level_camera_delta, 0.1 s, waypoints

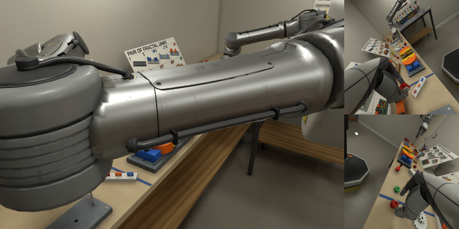R 232 476 1179, 0 100 -1, -69 -1 -72, 21, tips 14 25 134, 16 77 136, 7 47 80, -11 43 71. L -203 349 580, 0 100 0, -44 0 -90, 8, tips 16 -33 134, 17 -65 136, 7 -48 68, -11 -46 61. Base. Camera 533, 0 45 89, 100 0 0

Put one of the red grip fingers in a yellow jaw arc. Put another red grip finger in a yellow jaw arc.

R500506500500500500501t500500500i500500500m500500500r500500499 L500500500500501500492t500491498i501508498m500500501r500501500 B500500500
